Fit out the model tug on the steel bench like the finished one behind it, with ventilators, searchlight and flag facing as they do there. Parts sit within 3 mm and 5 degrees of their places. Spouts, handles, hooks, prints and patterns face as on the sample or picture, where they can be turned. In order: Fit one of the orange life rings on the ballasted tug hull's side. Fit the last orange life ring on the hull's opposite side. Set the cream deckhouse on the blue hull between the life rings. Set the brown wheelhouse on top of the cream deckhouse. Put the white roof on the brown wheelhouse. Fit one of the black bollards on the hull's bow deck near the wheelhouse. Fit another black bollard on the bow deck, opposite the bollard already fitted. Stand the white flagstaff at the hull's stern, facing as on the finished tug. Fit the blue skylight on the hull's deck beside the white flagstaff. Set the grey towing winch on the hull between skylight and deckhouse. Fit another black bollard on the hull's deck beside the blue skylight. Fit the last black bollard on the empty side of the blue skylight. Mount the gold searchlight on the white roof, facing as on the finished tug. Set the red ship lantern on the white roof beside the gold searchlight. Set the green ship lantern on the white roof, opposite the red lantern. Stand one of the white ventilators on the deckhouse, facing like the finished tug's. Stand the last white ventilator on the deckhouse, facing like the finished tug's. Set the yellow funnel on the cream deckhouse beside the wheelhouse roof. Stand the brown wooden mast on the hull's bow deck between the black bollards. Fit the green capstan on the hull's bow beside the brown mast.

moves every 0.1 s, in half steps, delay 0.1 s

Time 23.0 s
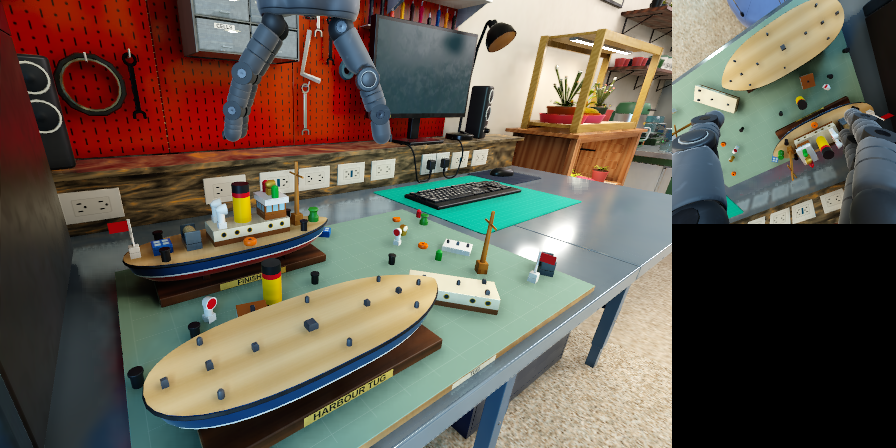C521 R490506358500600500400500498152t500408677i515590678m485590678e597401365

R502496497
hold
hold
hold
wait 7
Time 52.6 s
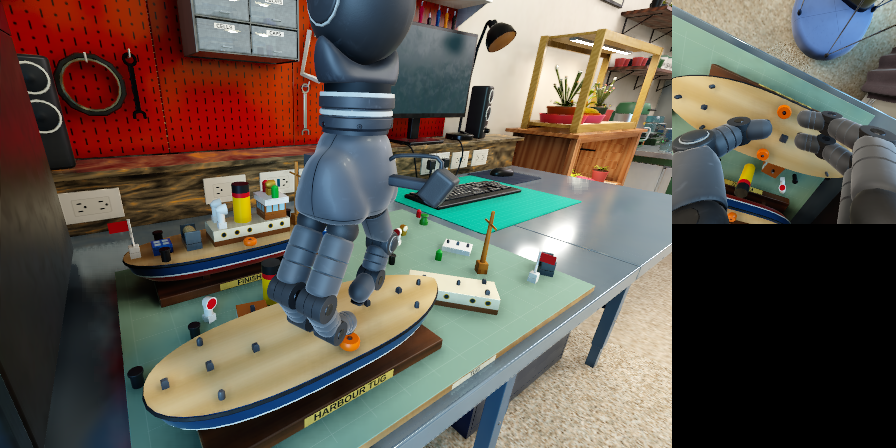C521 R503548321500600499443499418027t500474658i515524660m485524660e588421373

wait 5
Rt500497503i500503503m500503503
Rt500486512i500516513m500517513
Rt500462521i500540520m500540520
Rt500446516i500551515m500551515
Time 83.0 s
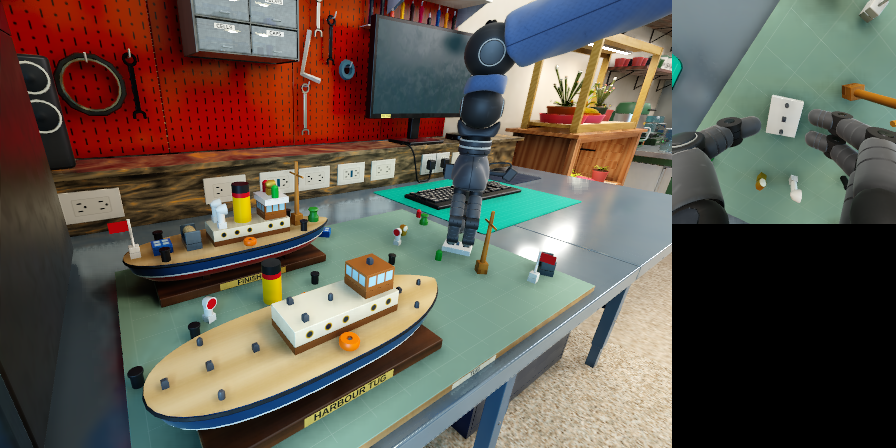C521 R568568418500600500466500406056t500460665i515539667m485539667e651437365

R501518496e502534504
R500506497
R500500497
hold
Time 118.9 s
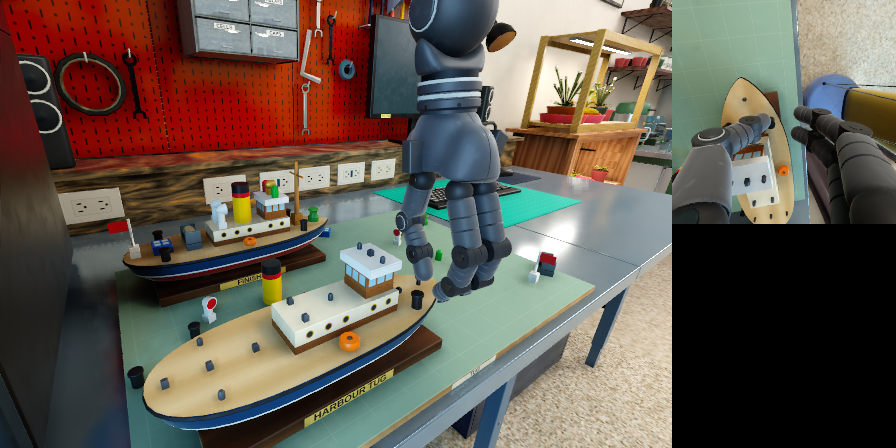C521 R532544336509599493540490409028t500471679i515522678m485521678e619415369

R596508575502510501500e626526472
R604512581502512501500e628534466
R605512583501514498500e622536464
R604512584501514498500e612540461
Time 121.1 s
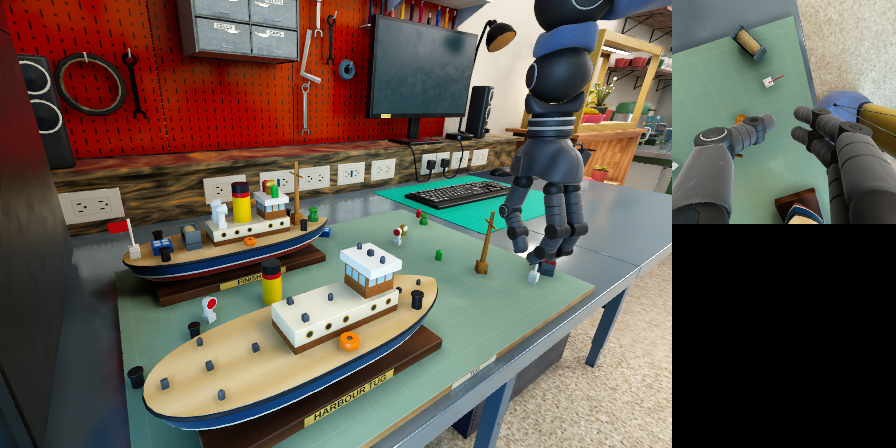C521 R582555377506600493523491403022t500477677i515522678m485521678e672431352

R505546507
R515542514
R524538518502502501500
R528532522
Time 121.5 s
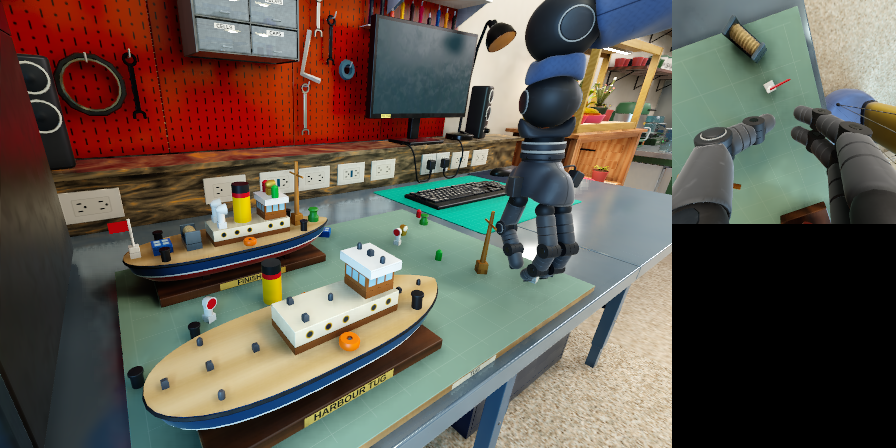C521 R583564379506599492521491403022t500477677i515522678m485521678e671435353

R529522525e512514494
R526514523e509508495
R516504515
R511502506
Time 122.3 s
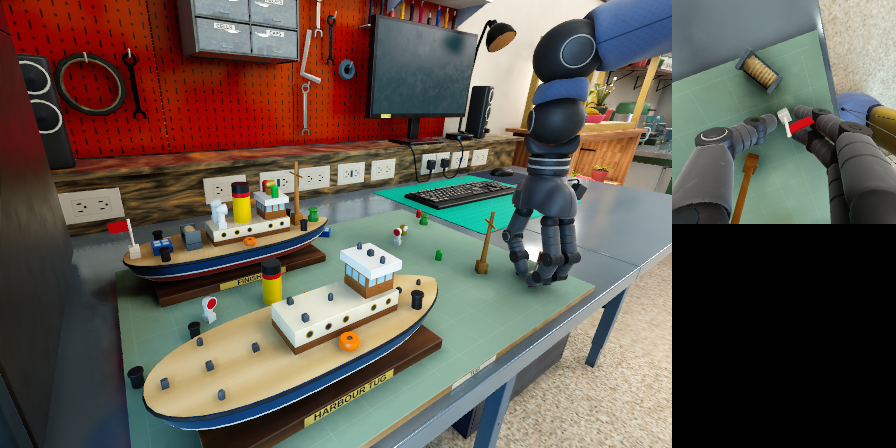C521 R590570386505600493520492402019t500479676i515522678m485521678e675438351

Rt500502501i500496500m500496500
Rt500503501m500495500
Rt500504501i500495500m500495500
Rt500505500i500495500m500495500
Rt500506500i500495500m500495500
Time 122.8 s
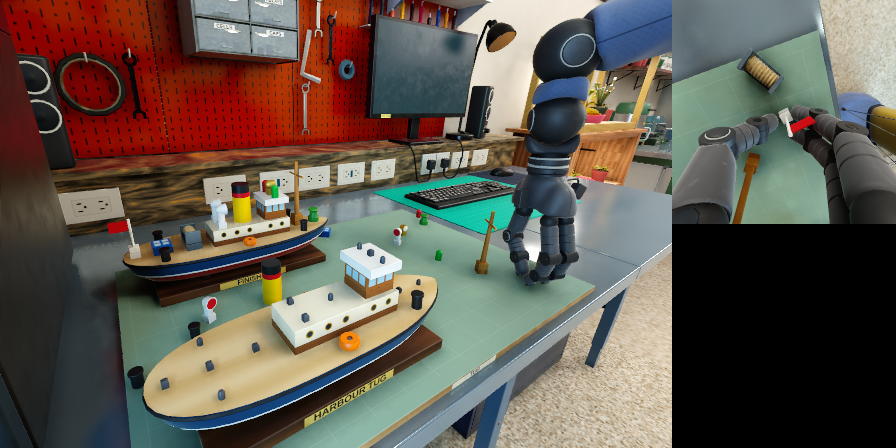C521 R590570386505600493520492402014t500481677i515518678m485517678e675438351

Rt500506499i500495500m500495500
Rt500506500i500495500m500495500
Rt500501499i500500499m500495500
Rt500502499i500498499m500499500
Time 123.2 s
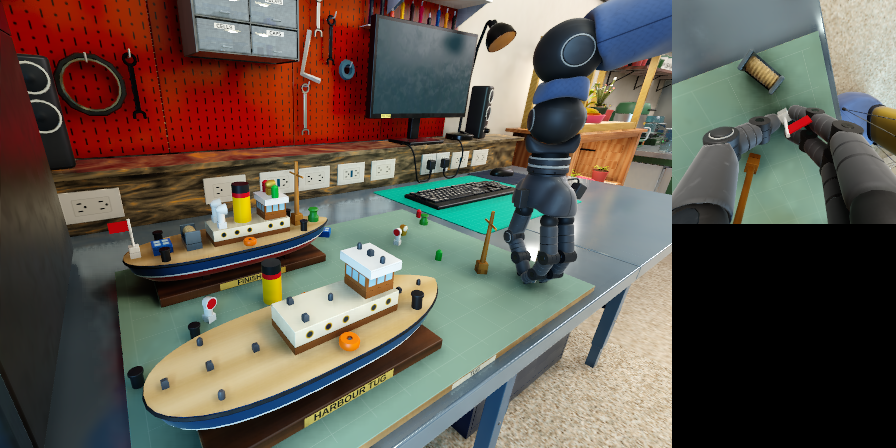C521 R590569386505600494520493402006t500484678i515514679m485511678e675438351

Rt500505497i500496498m500499498
Rt500509497i500494498m500497498
Rt500510497i500493498m500496498
hold
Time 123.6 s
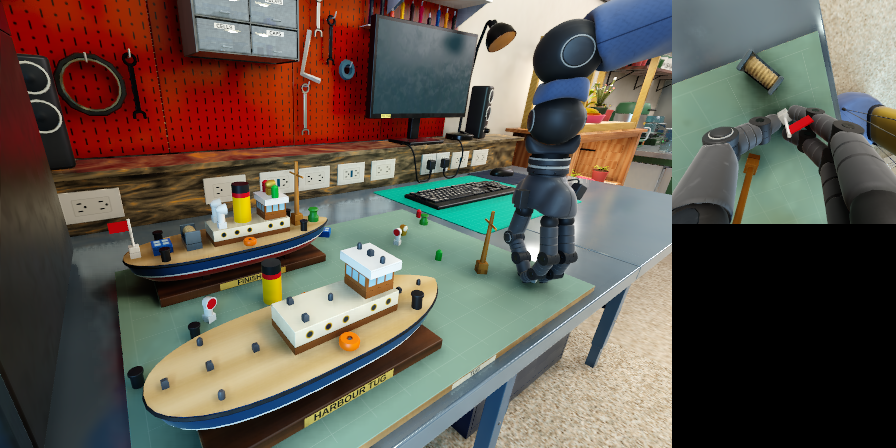C521 R591570386505600493520492402003t500486676i515515678m485508677e675438351

Rt500507497i500492497
Ri500491497
hold
hold
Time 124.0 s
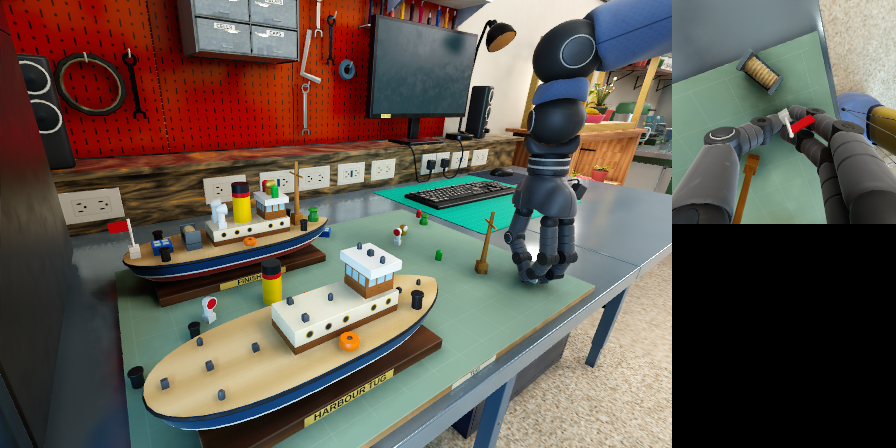C521 R591570386506600493520492402001t500487676i515515678m485506676e675438351

R499492494
R499482494
R493464489
R485448480
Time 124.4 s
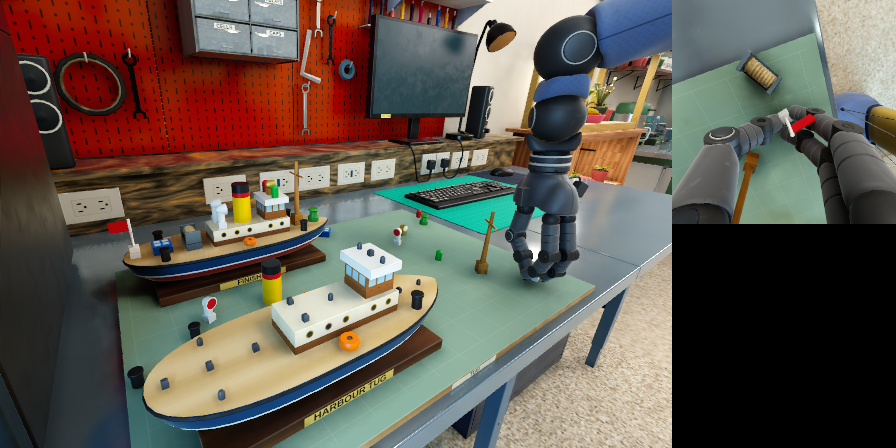C521 R591568385506600493520492402001t500487676i515515678m485506676e675438351

R468438460501504498500e493476499
R449436435498508499500e483470505
R433444414498516499500e473472512
R426458404498524499500e465480518
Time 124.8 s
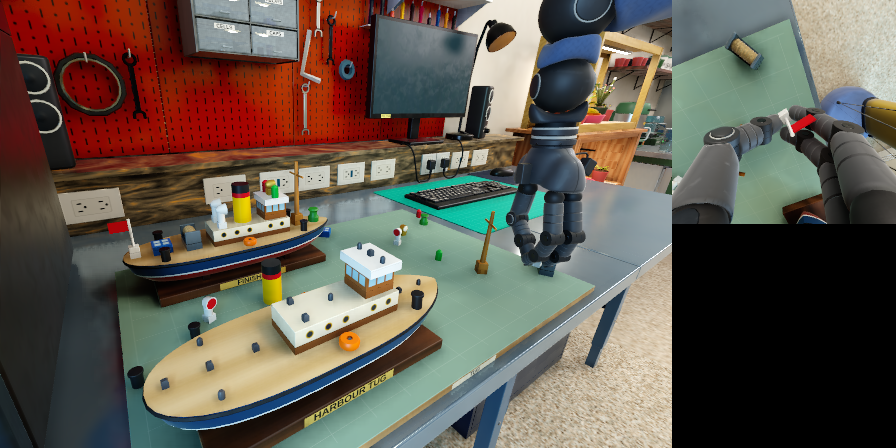C521 R583556376506600493516492402001t500487676i515515678m485506676e674433351

R421470400500532500500e460482522
R419476399499540502500e456484524
R420480404498546503500e449484523
R421482410496550502500
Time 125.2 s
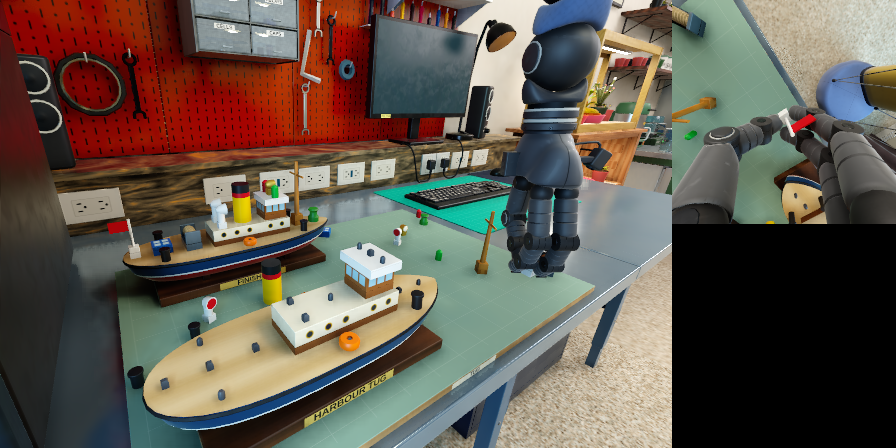C521 R567550356504600492491493401001t500487676i515515678m485506676e665427355

R414484415498552503500
R412484418499554502500
R408482423499554502500e420484531
R404482428498556503500e412482528
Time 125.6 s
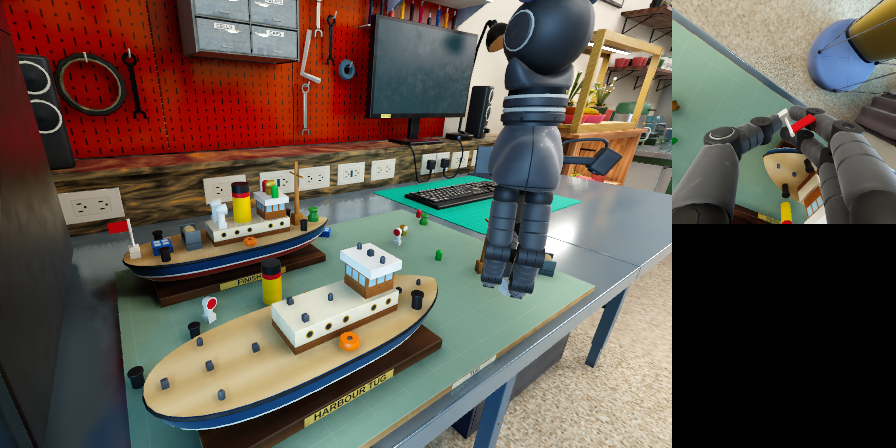C521 R552547341501600491460492409001t500487676i515515678m485506676e650424362

R399482434498554503500e412484528
R398484438498554503500e406488526
R396484444498554503500t500505498i500490496e400486521
R394482447498554503500
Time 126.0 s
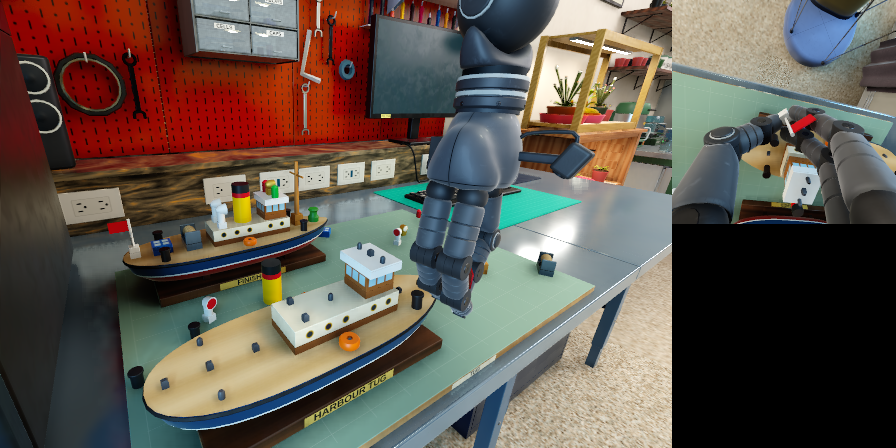C521 R530544326497600491425492434001t500487676i515515678m485506676e629419368

R390482452499554502500
R386482457500554503500e386492510
R384482460500550503500e389488505
R383482464499546504500e393490497
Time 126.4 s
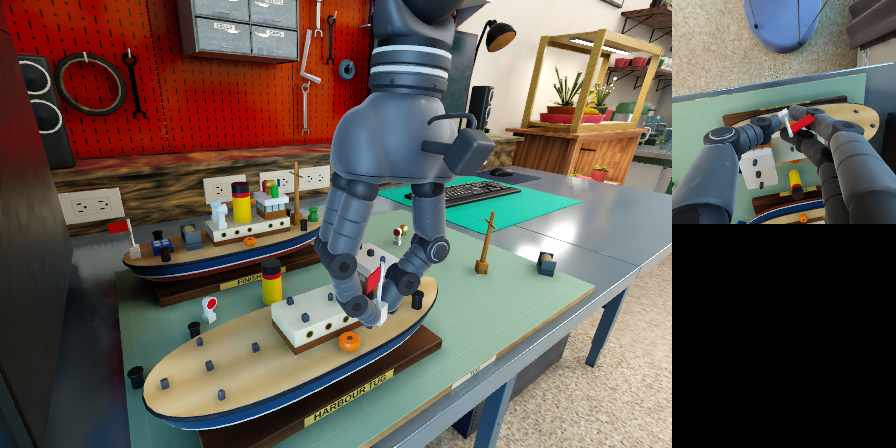C521 R507540317493600493406492467001t500486676i515515678m485506676e603415371

R379484469499540502500e390496495
R374488473499536502500e383502490
R374498473500526503500e385508488
R386510474500518503500e396516487
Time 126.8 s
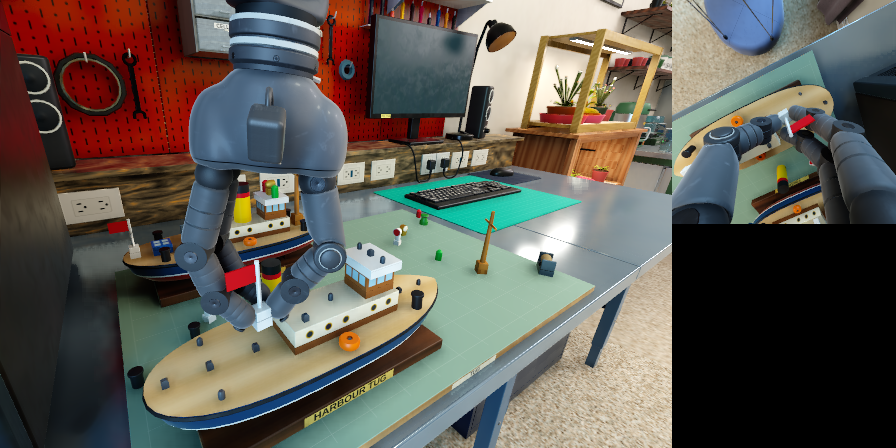C521 R481538312492600495401491494001t500486676i515515678m485506676e577413369

R410524478500510503500
R441536487
R469534494
R488530496
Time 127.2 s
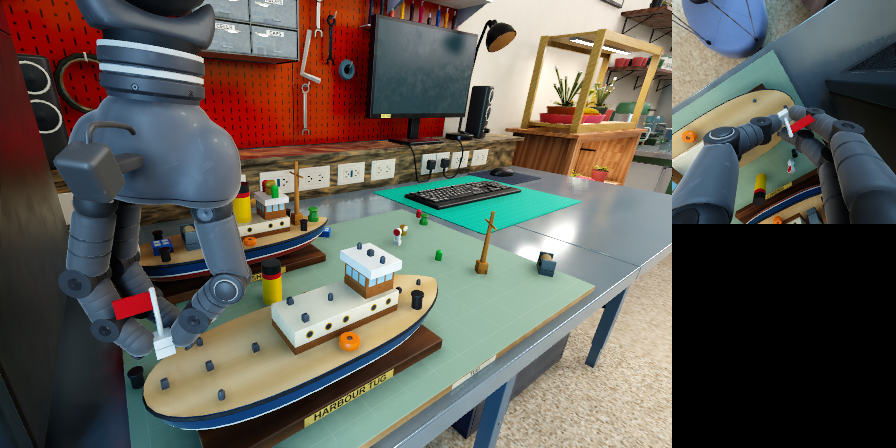C521 R465544308491599495400491500001t500486676i515515678m485506676e557417366

R497520498
R498514496
R498506496
hold
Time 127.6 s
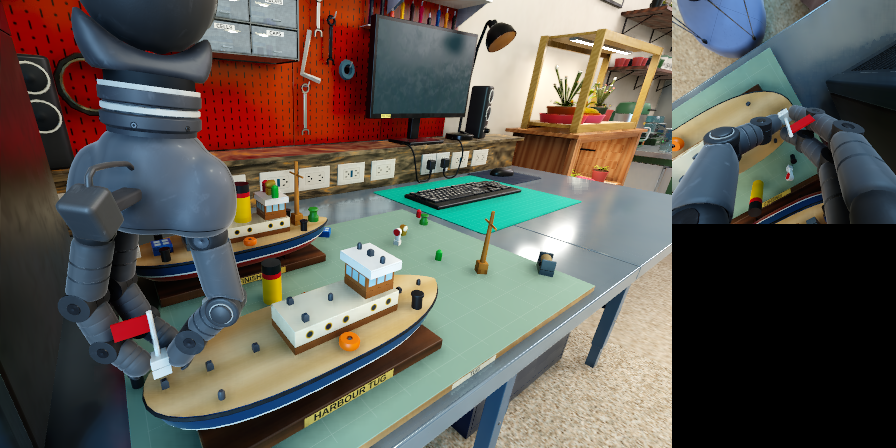C521 R464548308490599495400490500001t500486676i515515678m485506676e555421367

hold
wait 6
R500500497
R500502497
R498504499498498499500
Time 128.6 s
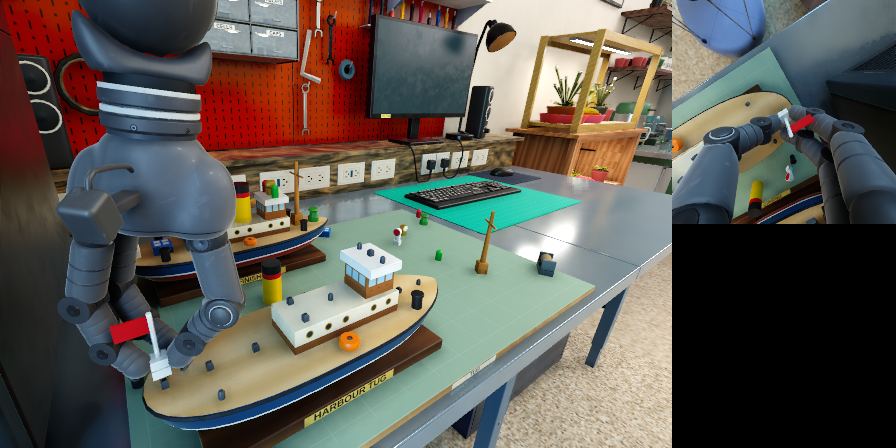C521 R464548308490599496401490500001t500486676i515515678m485506676e555421367

R498506499
R500506497
R501504496500498500500
R500504497
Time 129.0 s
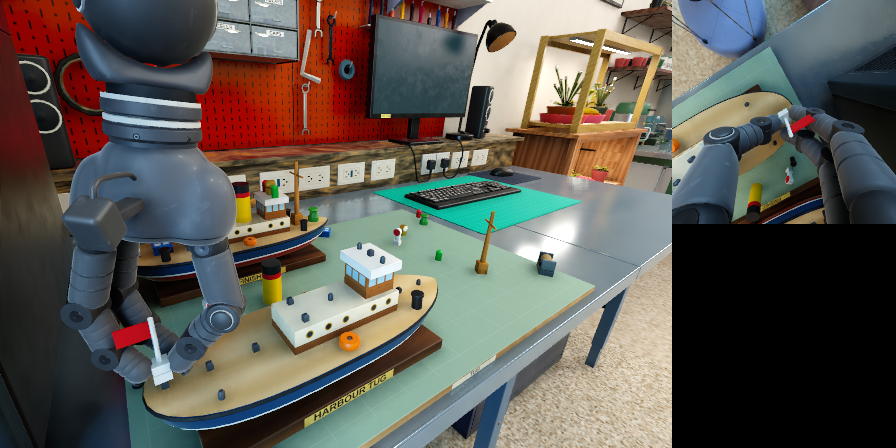C521 R464550308490599495400490499001t500486676i515515678m485506676e555423368

R500506497e503502502
R500510497
R500510497
R498510499
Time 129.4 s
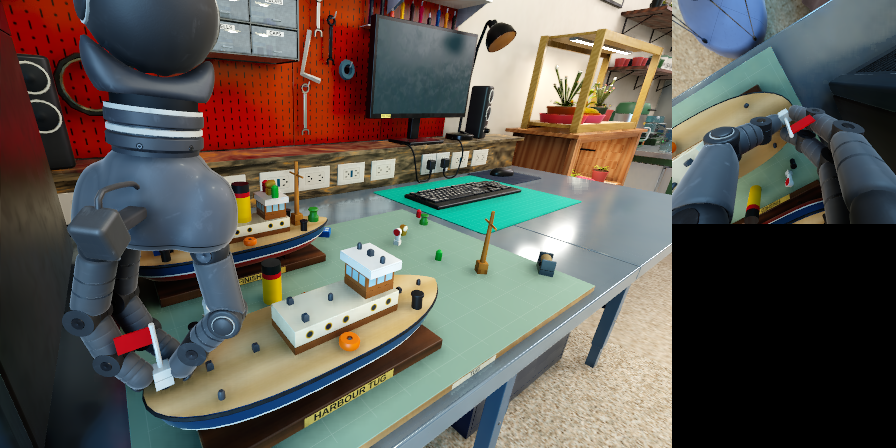C521 R464551308490599494400490498001t500486676i515515678m485506676e554423367

R498510499
R500508497
hold
hold
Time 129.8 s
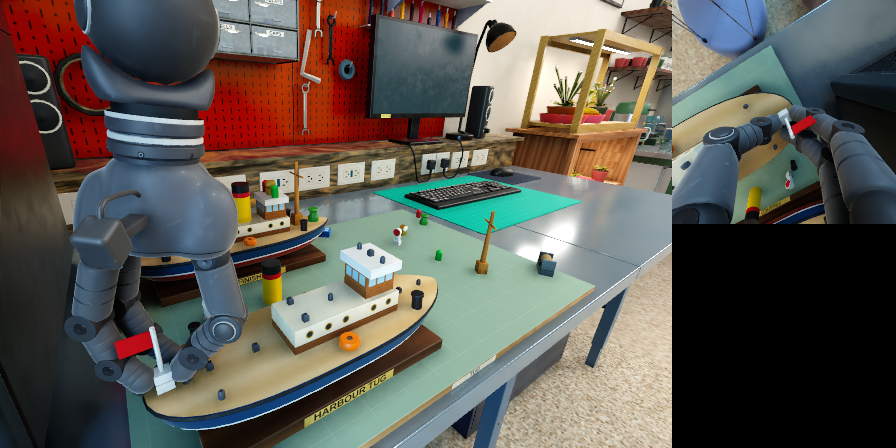C521 R464552308491599494400490499001t500487676i515515678m485506676e554424368

hold
hold
R498504496t500502500i500495498
R498500496t500501500i500499500
Rt500499500i500501500m500502500
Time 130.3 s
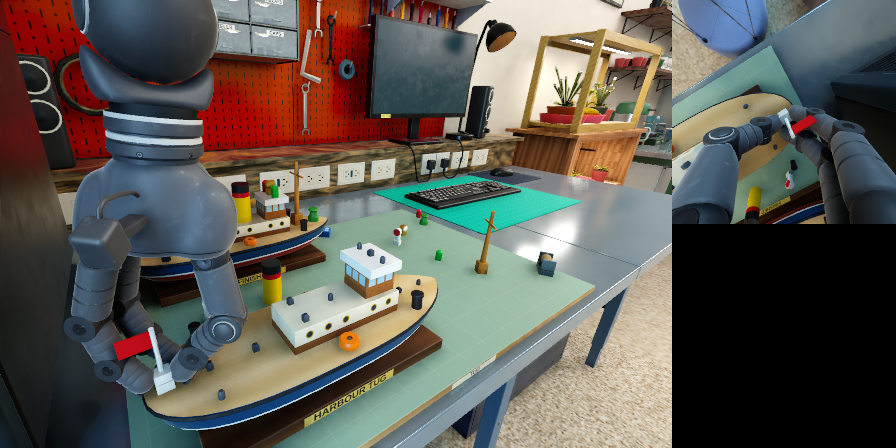C521 R464552308491599495400491498001t500486676i515515678m485506676e554424367

R498500499t500497500i500503500m500503500
R495498503t500496500i500504500m500505500
R491494511t500493500i500506500m500510501
R483486525t500492501i500504500m500511502
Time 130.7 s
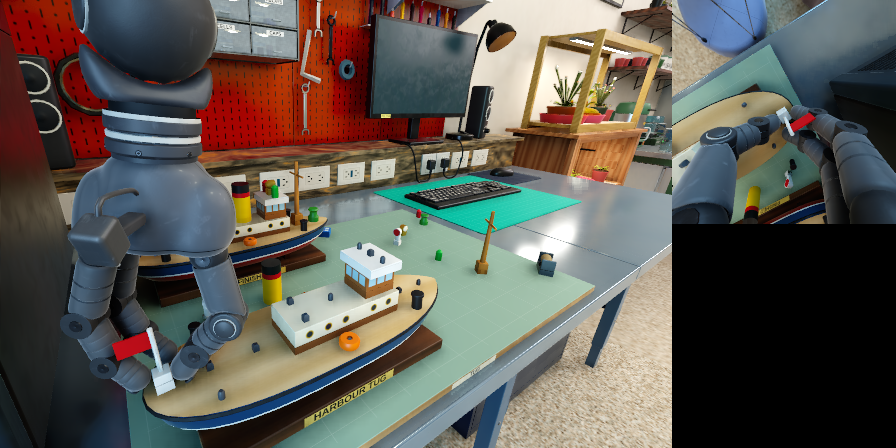C521 R463552309491599494400490498008t500483676i515518678m485509676e554424368

R476472537t500496501i500501500m500509502
R474450540e514470495
R478432538m500503501e519456492
R494426536e532456495
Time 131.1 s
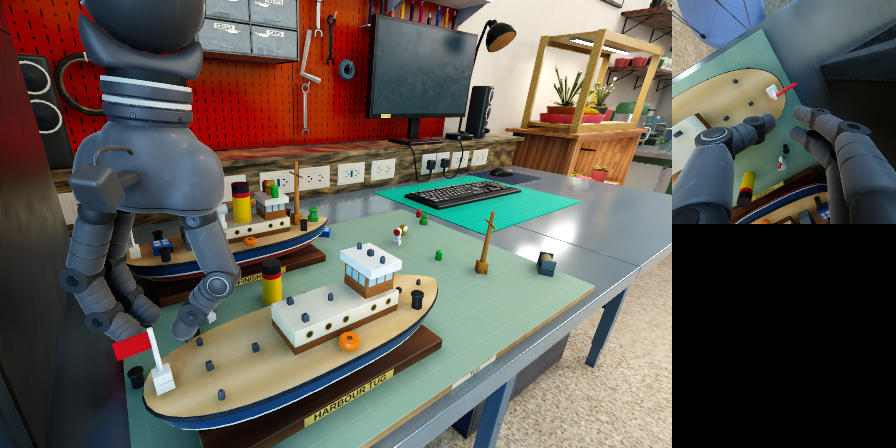C521 R458545317490599494400490498019t500478677i515521678m485519678e556421367

R515432542e550464501
R537442567500502500500e573470507
R551454591501502498500e587476509
R561464607e591484510
